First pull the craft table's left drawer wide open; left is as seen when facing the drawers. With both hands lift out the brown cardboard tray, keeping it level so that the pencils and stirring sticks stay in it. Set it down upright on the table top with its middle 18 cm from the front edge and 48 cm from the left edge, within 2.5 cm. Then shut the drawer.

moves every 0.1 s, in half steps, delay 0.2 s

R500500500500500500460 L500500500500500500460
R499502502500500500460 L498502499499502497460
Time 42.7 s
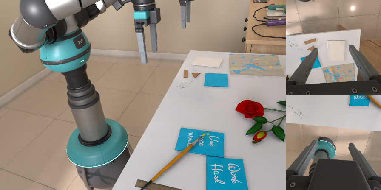C533 R496572415500600500462500408080e434524391 L540581512500600499539501592080e489532555

R497506505500500500460 L498508496499506494460
R491514513500500500466 L494516491498514489464
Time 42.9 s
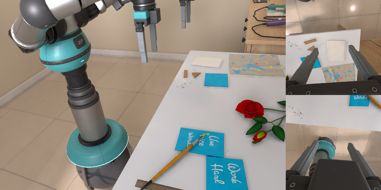C533 R496572415500600500462500408075e434524391 L540581512500600499539501592077e489532555

R487520520 L491526489500520483500
R483526525 L487530487498524477500
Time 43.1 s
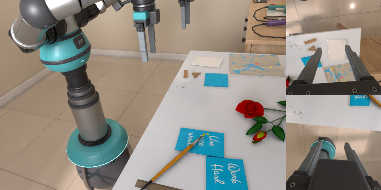C533 R495573416500600500462500408052e434524390 L540582511503600499542500591055e489533556

R480532530 L484532484497526476500
R478534533 L485532483497528476500
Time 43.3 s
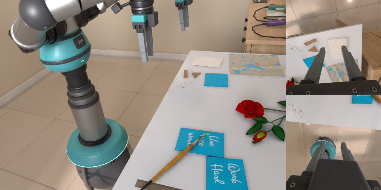C533 R494576419500600500462499408034e434525390 L538585510511599498549496587037e488534559

R478534533 L487532484498528477500
R479534532 L485532483498528477500
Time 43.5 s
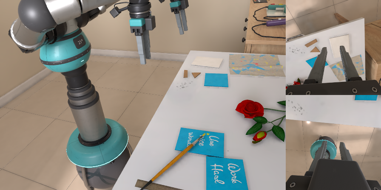C533 R491580422500600499462499408032e434526389 L537589508520598495557492581032e486536563

R478536533 L485532483497528476500
R476534532 L485532483497526476500
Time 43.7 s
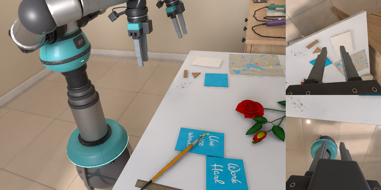C533 R489584426500600499462499408032e433527388 L535592506528596492565487575032e484538567

R478534533 L485534483497526476500
R478534533 L483534482497528476500
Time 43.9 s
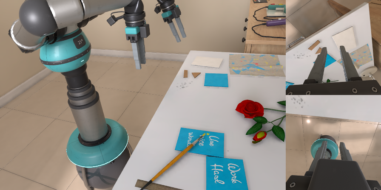C533 R486588429500600499462499408032e434528388 L534596504536592488571481568032e482541570

R478534533e507502504 L482536480497528476500
R478534533503500499500 L480538479498528474500
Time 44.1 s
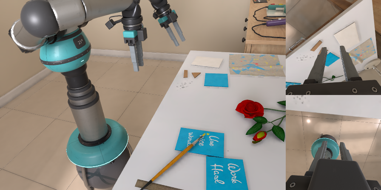C533 R484591433500600499462499408032e434529388 L532599502543589483575475561032e480544573

R479534532 L477542477498528474500
R479534532 L476548474497526476500
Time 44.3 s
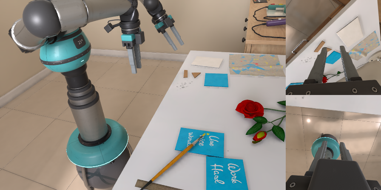C533 R482595437500600499462499408032e435529388 L530603500549584478579468553032e478546576

R478534533 L475552473497526476500
R478534533 L471554471497528476500e499522502
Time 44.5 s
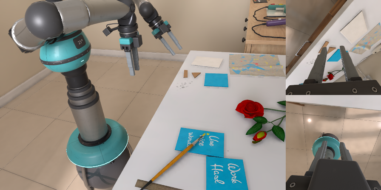C533 R479599440500600500462500408032e436530389 L528608497555579472580460544032e476549578

R478534533 L470558470497528476500
R479534532 L467560470498528474500
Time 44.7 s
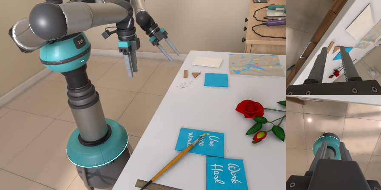C533 R477603444500600500462500408032e437531389 L525614494559573465580453537032e476552578

R479534532 L467560470498528474500
R481530528 L468558469498528474500
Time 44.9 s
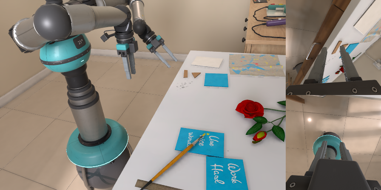C533 R474607447500600500462500408032e439533391 L521621491561567458579446529032e476555578

R482526527 L468558469497528476500
R485522522 L470554470497528476500
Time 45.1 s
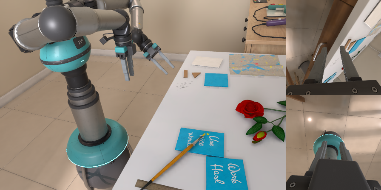C533 R472610451500600500462500408032e441534392 L518628488562561452576439521032e477559577

R488518518 L474548470498528474500
R491514513 L480540472498528474500e509534480
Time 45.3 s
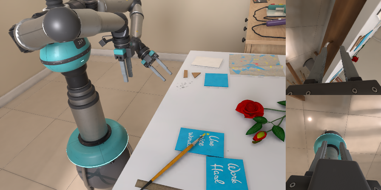C533 R470613453500600500462500408032e443535394 L514634484562555444572432514032e478564575

R494510508 L486534474498528474500
R497506505 L490528476497528476500
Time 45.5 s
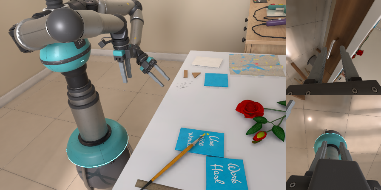C533 R469615455500600500462500408032e445536395 L512640481561549438567426507032e479569573

L494522477497528476500
L500516478500528476500
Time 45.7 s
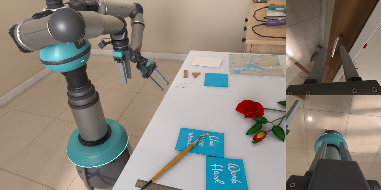C533 R469616456500600500462500408032e446537396 L510643478558543431560420501032e480573570

R500500500 L503512478500528476500
L503510481498526477500
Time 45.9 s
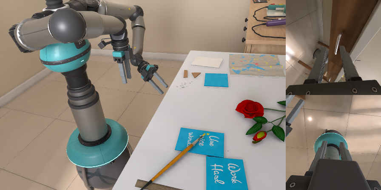C533 R469616456500600500462500408032e446537396 L510645476554537425552415496032e480576569

L504508483499524480500
L502506487498518484500
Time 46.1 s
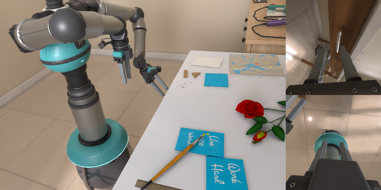C533 R469616456500600500462500408032e446537396 L510647473549532419543410491032e480578567

L501504491499512490500
hold
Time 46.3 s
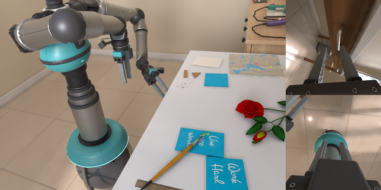C533 R469616456500600500462500408032e446537396 L511647471544528415535407488032e481579566

hold
L501500498498500499500
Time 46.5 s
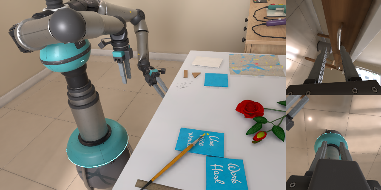C533 R469616456500600500462500408032e446537396 L511648471542527414532406487032e481580565

L504498493
L509494487
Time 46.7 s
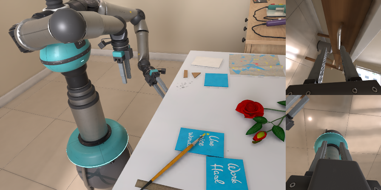C533 R469616456500600500462500408032e446537396 L511648471542527413532406487032e482580564

L514492476
L518490466e517498475
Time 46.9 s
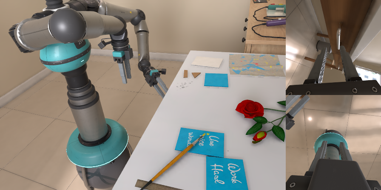C533 R469616456500600500462500408032e446537396 L511648470542526413532406487032e482580564

L521494461
L521502461
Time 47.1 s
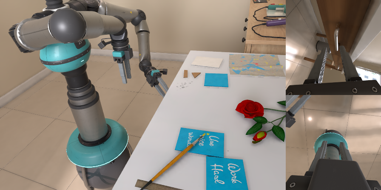C533 R469616456500600500462500408032e446537396 L513647467542526413532406488032e483580563

L520508460
L517510463
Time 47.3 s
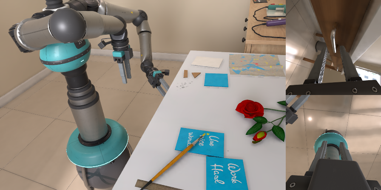C533 R469616456500600500462500408032e446537396 L516646462542526413532406488032e485580559

L513508473
L508506481
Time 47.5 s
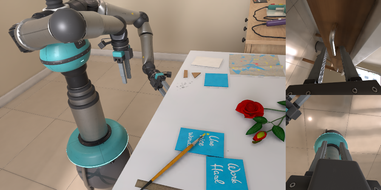C533 R469616456500600500462500408032e446537396 L517647459542526413532406487032e486582555

hold
hold
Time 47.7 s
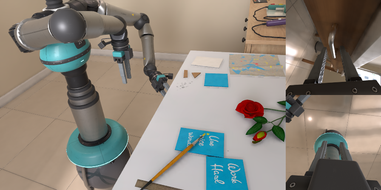C533 R469616456500600500462500408032e446537396 L519648455542526413532406488032e487583552

hold
L500500500500500500468
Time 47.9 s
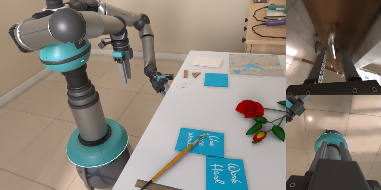C533 R469616456500600500462500408032e446537396 L519648454542526413532406487032e487583551

hold
hold
hold
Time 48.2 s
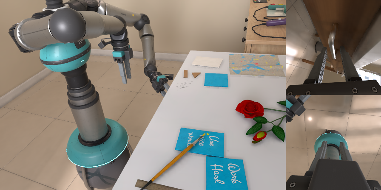C533 R469616456500600500462500408032e446537396 L519648454542526413532406487030e487583551

hold
hold
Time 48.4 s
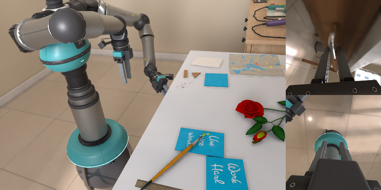C533 R469616456500600500462500408032e446537396 L519648454542526413532406487012e487583551

hold
L493498503
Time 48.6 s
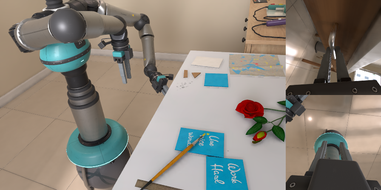C533 R469616456500600500462500408032e446537396 L519648454542526413532406487010e487583551

L486498507
L466498515
L449498521
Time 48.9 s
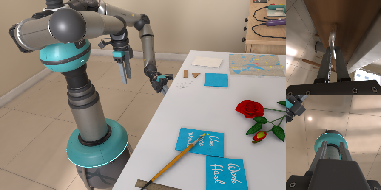C533 R469616456500600500462500408032e446537396 L519648454542526413532406488009e487583552

L431498528e485500529
L420498533e483498532
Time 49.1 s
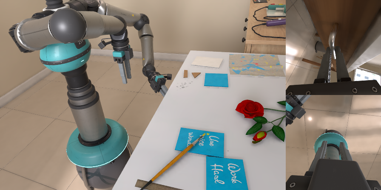C533 R469616456500600500462500408032e446537396 L516648456542526413532406488009e486584553

L411496536e478502536
Re499494502 L411496536e475506534
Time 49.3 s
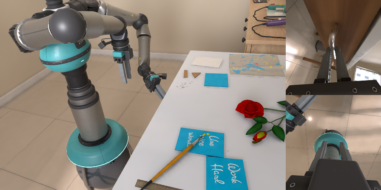C533 R469616456500600500462500408032e446537396 L509648459543526413532406487009e484584556

L411496536
L409494535e463512538
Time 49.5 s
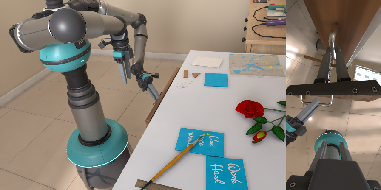C533 R469616456500600500462500408032e446537396 L499649463543526414532406487009e482584560

L409494535e461514536
L409494535e467512528
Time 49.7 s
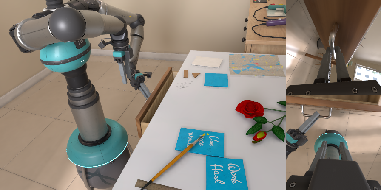C533 R469616456500600500462500408032e446536396 L490649467543526414532406487009e479585564

L410494533e465512527
L416492532e460514526
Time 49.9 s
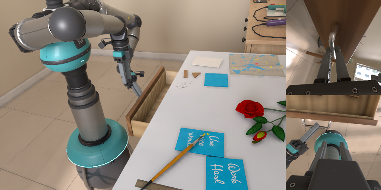C533 R469616456500600500462500408032e446536396 L482649470543527414532406487009e474587568

L423492528
L434492523
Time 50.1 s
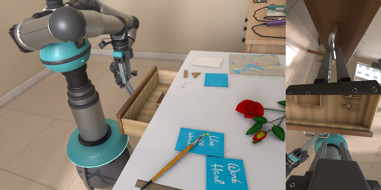C533 R469616456500600500462500408032e446536396 L470649475543527414532406487009e471589570

L447492517
L458490513
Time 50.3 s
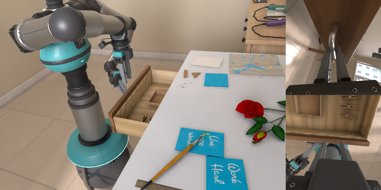C533 R469616456500600500462500408032e446536396 L462649478543527414532406487009e467591573

L470490509e482502512
L481490504e482500512
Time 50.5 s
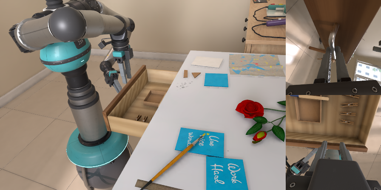C533 R469616456500600500462500408032e446536396 L456649481543527414532406487009e464592573

L488490499
hold
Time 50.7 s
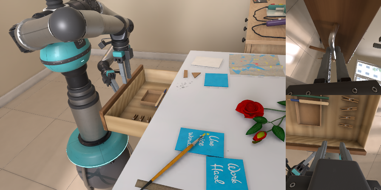C533 R469616456500600500462500408032e446536396 L453649482543527414532406487009e463593574

hold
L500500500500500500500
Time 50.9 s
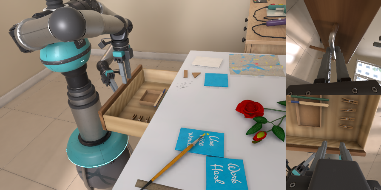C533 R469616456500600500462500408032e446536396 L452649482543527414532406487009e461593575

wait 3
L500500500500500500522
hold
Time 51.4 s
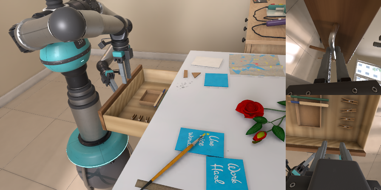C533 R469616456500600500462500408032e446536396 L452649482543527414532406487009e461593575

hold
hold
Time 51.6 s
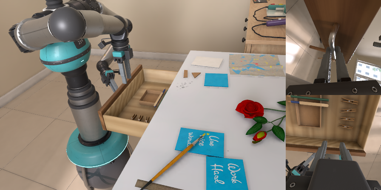C533 R469616456500600500462500408032e446536396 L452649482543527414532406487014e461593575

hold
hold
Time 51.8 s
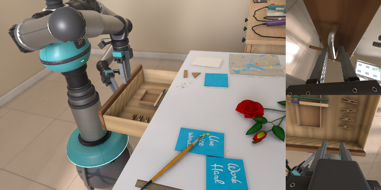C533 R469616456500600500462500408032e446536396 L452649482543527414532406487031e461593575

R500500500 L499500502
R502502501 L494494508498502499500
R503504502 L488486518
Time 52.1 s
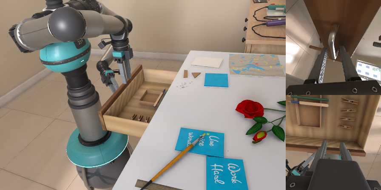C533 R469616456500600500462500408032e446536396 L452649482543527414532406487031e461593575

R508508503499500497500 L483484532
R514514505 L480480544501502498500
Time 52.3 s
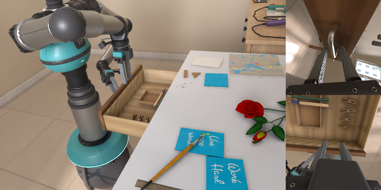C533 R469617456500600500462500408032e446536396 L452648484542526413531406487031e461592576

R519520508498500496500 L490470547501504491500e480454540
R525524510497500493500 L505458542504506483500e484440542
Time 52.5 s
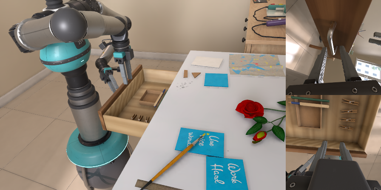C533 R470618457501600500462500408032e446537397 L449646488542526413531406487031e460590578

R528528512497500493500 L520446538507510476500
R531532511497500493500 L531440536510514471500
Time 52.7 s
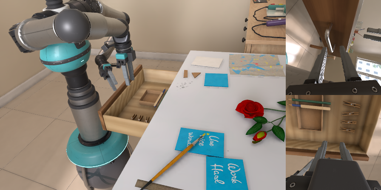C533 R472620458503600499462500408032e448538398 L449643493542525413527405485031e458585582

R533532512497500491500 L535440533511514469500
R531530511497500491500 L538442530510512468500
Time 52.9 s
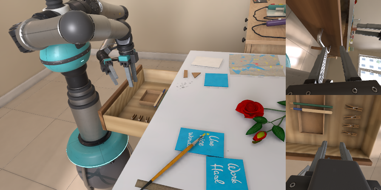C533 R476623459505600498462500408032e450540400 L451636497540524412517403481031e457577586

R528528512497500493500 L547452520511510469500
R525528512497500493500 L558466507515506471500
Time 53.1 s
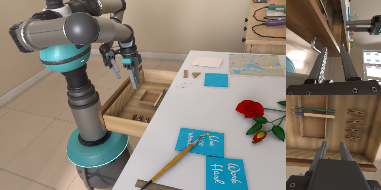C533 R479627460509600496462500408032e452542403 L455629501539524411504403476031e455566590

R523526508497500493500 L572482493520502475500
R520524506499500494500 L582498483521498476500
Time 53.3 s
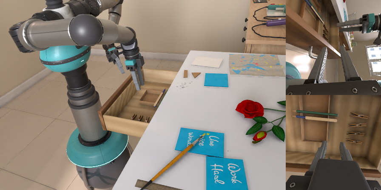C533 R482630461511599495462500408032e454544405 L461624502538524411491405471031e452557593

R519522508499500494500 L589506475524496475500
R517520507499500494500 L594510472526494476500
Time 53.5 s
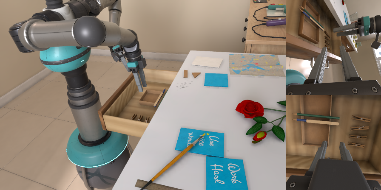C533 R485633462513599494462500408032e456546408 L469623501541527413482409463031e451553593

R513518506498500496500 L589512471527494477500
R511518502498500496500 L582516471529496479500
